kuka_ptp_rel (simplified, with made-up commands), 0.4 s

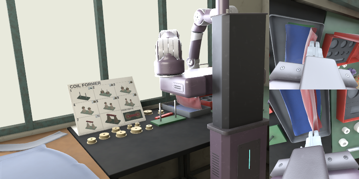R joints -1 20 53 92 -19 16 15, 383 -205 120, 1 -9 -100, 8 -99 9, 2. L joints -34 73 15 37 18 39 27, 559 -194 120, 15 -34 -93, 8 -93 35, 2. Torso joints 788. Base. Camera -832 747 460, 90 -39 -18, -41 -91 -7

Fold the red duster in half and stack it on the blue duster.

R: PTP_REL {A1 -4.59, A2 0.79, A3 4.64, A4 -5.06, A5 -6.97, A6 1.21, A7 11.23}
R: GRIP(0.8)
L: PTP_REL {A1 1.33, A2 -0.55, A3 2.11, A4 1.35, A5 1.29, A6 -1.86, A7 -2.87}
L: GRIP(0.0)
